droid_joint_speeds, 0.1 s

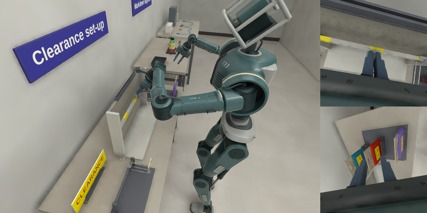R joints -11 66 25 105 -106 80 -91, 431 -490 300, 47 11 -88, -88 -7 -47, 30. L joints 78 20 -81 96 -135 88 77, 559 38 311, 57 4 -82, 6 -100 0, 4. Torso joints 478. Base. Camera 220 861 900, 19 -76 -62, -96 -26 3

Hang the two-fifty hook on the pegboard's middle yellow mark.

[0.00, 0.00, 0.00, -0.01, 0.00, 0.00, -0.01, 0.72, 0.01, -0.11, 0.00, -0.10, -0.01, 0.01, 0.00, 0.99, 0.000, 0.000, 0.000, 0.00]
